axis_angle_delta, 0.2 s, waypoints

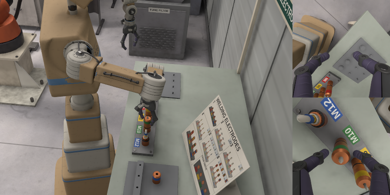R 322 -204 97, -1 -1 -100, -55 84 0, 50, tips 0 -34 145, 0 33 146. L 309 299 221, 0 0 -100, 89 45 0, 49, tips 0 33 146, 0 -33 147. Base. Camera 69 -1307 1245, 16 73 -66, 98 -18 4

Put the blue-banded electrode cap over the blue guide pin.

right position: 0.2 0.1 0.7; rotation: 0.36 -0.20 0.91 1.1; thumb: 0.0 0.0 0.0; index: 0.0 0.0 0.0
left position: 0.0 0.0 0.0; rotation: 1.00 -0.05 0.02 0.1; gripper: 5.0; thumb: 0.0 0.0 0.0; index: 0.0 0.0 0.0
base: 0.0 0.0 0.0
